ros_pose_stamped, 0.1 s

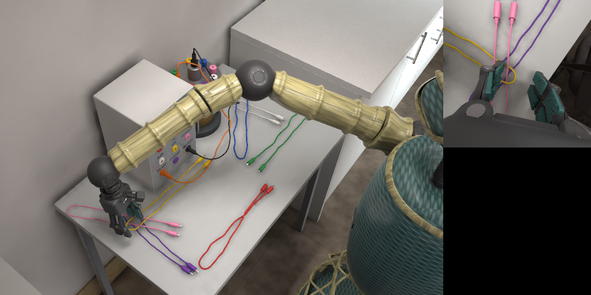R 831 183 55, -18 2 -98, 8 100 0, 58. Base. Camera 357 805 1283, 19 -62 -76, -95 -31 2
pose: {position: {x: 0.8314, y: 0.1828, z: 0.0549}, orientation: {x: -0.041, y: -0.995, z: -0.005, w: 0.092}}
gripper: {position: 0.0576}
base: {forward: 0.0000, left: 0.0000, turn_left: 0.000}

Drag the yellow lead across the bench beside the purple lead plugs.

pose: {position: {x: 0.8307, y: 0.1840, z: 0.0476}, orientation: {x: -0.041, y: -0.993, z: -0.003, w: 0.108}}
gripper: {position: 0.0262}
base: {forward: -0.0001, left: 0.0000, turn_left: 0.000}
